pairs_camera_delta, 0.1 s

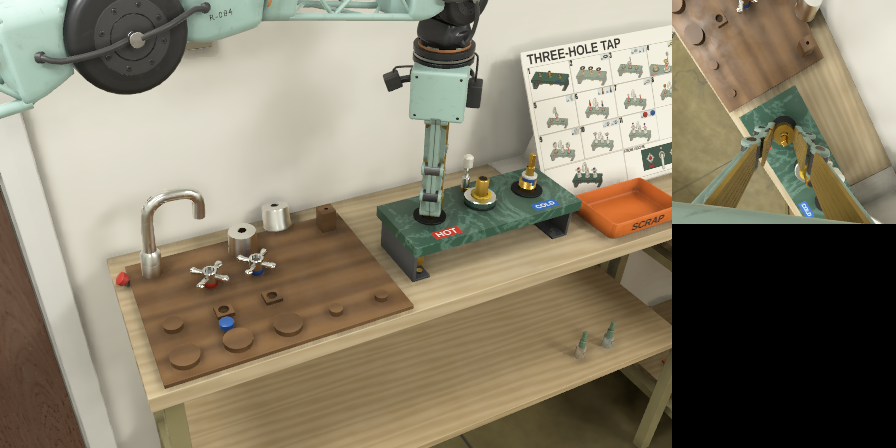R 161 -49 1124, 2 81 58, 22 -57 79, 37. Camera 720, 1 -82 -57

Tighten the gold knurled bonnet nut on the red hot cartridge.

position x=+1 y=+0 z=+0 rotation rx=+1.0 ry=+16.7 rz=+11.8 grip=-11
